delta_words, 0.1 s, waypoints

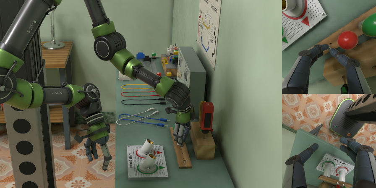R -136 791 1145, 0 100 0, -62 0 78, 56, tips 0 -37 145, 12 36 146, -12 36 147. L 181 844 1383, -3 100 -4, 58 5 82, 9, tips 0 10 146, 12 -10 147, -12 -23 151. Base. Camera 906, 1 42 91, 100 -1 0

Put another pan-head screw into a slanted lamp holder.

R right 0 tipaway 0 open 1t500500500i500500500m500500500 L left 36 up 53 near 24 ccw 1 open 13t500499500i500502499m500468501 B500500500
